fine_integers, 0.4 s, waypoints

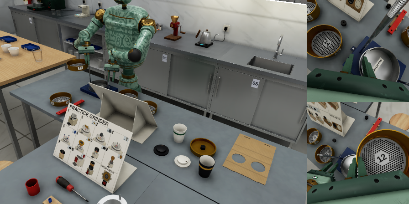R 455 -22 249, 36 40 -84, 72 -70 -2, 4. L 351 103 111, 51 27 -82, 46 -89 -1, 27. Base. Camera 1579 1250 939, -73 -44 -52, -55 84 5
45462,-2208,24868,-25912,-10842,-7390,412,35075,10264,11063,-27772,-6714,-8828,2728,0,0,0

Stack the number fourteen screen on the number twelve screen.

39399,6628,16585,-25616,-10883,-7070,0,33295,18653,8604,-29479,-2856,-8590,3012,-3,8,1
